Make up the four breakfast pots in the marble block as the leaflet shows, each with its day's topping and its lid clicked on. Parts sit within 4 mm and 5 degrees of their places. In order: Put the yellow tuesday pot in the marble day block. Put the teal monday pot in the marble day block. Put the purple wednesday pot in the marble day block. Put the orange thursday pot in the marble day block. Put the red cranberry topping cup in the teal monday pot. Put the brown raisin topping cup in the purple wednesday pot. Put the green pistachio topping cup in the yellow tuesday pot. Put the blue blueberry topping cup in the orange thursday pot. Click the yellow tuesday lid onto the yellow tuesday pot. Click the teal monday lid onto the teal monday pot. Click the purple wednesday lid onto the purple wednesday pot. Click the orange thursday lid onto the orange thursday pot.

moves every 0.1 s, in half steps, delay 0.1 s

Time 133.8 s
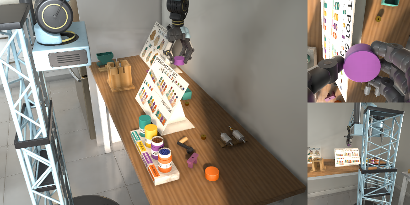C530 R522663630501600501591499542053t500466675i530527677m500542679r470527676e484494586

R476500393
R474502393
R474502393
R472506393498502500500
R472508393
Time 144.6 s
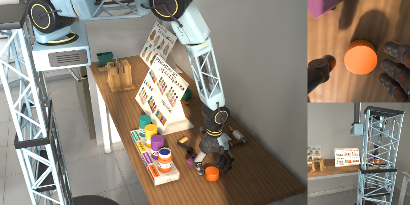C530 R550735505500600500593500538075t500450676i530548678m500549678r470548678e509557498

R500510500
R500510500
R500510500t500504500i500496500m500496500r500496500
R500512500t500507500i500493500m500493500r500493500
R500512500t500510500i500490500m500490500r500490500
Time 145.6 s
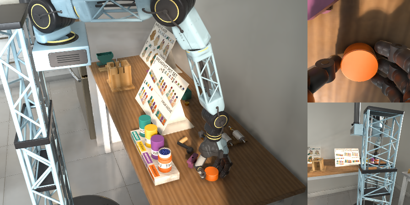C530 R550739505500600500593500538055t500462676i530533677m500540678r470533677e510562498

R500492500t500523493i500491498m500483497r500491498
R500472500t500524493i500489498m500476495r500490498
R492450500m500473494r500492499
R478434503i500489498e480432491
R458428503i500490498e478422497
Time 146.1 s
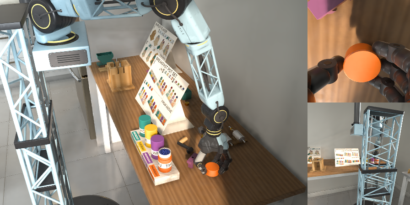C530 R549732505500600500593500538053t500466675i530529677m500542678r470527676e509556498

R438426504502500500500
R424426509
R418426509
R416428509
R414430507
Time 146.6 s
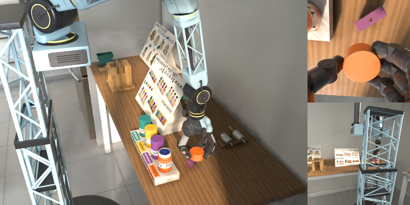C530 R531712506502600500593498538053t500466675i530528677m500542678r470527676e503533502

R412434507
R412442507
R418454507
R428468508
R444486506
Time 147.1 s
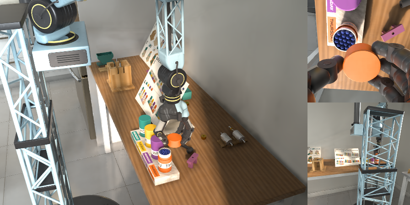C530 R508696508502600501593498538053t500466675i530528677m500542678r470527676e496513510

R462504503
R480510501
R492508500
hold
hold
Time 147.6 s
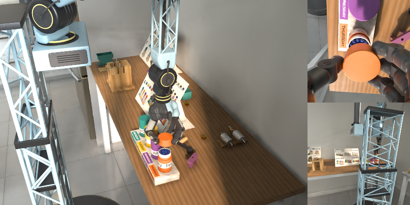C530 R501697509501600501593499538053t500466675i530528677m500542678r470527676e497512515

hold
R496518500502500498500
R494538502502500494500
R496546500
R500540502500500498500
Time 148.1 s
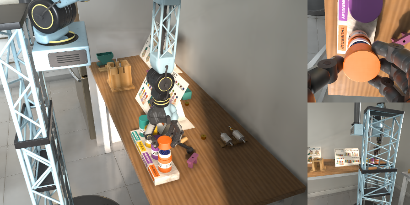C530 R500702509503600502593497538053t500466675i530528677m500542678r470527676e501516517

R498530500
R498520498
R500514500
R500512502
hold
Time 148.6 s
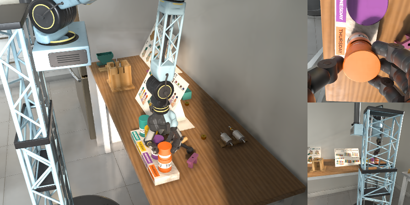C530 R500709509503600502593496537053t500466675i530528677m500542678r470527676e506524519

hold
hold
R500500500
hold
R500504500
R500508500
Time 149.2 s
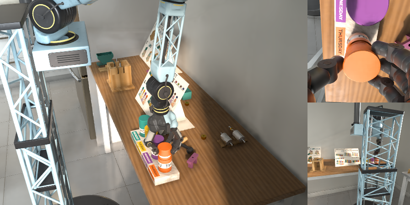C530 R500709509503600502593496537053t500466675i530528677m500542678r470527676e507525520

R500510500
R500510500
R498510500
R498510500
R500510500
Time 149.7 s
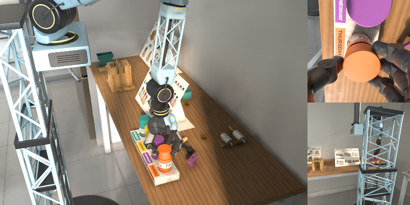C530 R500712509503600502593496537053t500466675i530528677m500542678r470527676e508528520

R502510500
R502510500
R500510500
R498510500
R498514500e510516510
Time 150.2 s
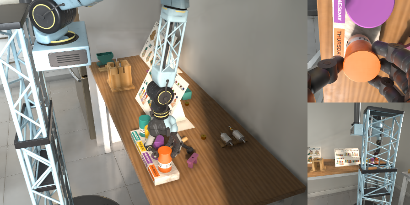C530 R500714509503600502593496537052t500466675i530528677m500542678r470527676e509531521

R500518500e510520510
R500520500t500525492i500492498m500479496r500493498
R502500500
R500500500
hold
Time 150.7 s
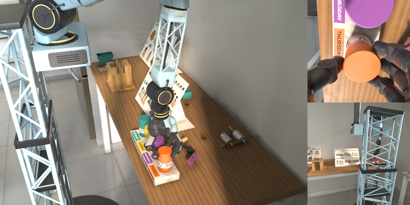C530 R500715509503600502593496537053t500466675i530529677m500542678r470527676e510531521

hold
hold
hold
R500500500
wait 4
Rt500514496i500495498m500488498r500496499
R500502502500502500500t500501500i500499500m500499500r500499500
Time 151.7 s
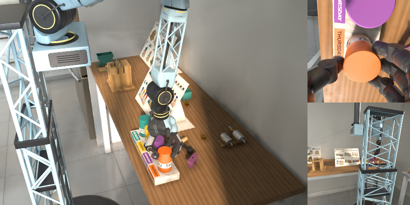C530 R500715509503600502593496537053t500466675i530529677m500542678r470527676e510531521

Rt500499500i500501500m500501500r500501500
hold
Rt500500499i500501500m500501500r500501500
R500502500t500499500i500502500m500501500r500502500
Rt500496500i500505500m500504500r500505500
Rt500490501i500514501m500508500r500516501
Rt500486501i500517501m500510500r500521501
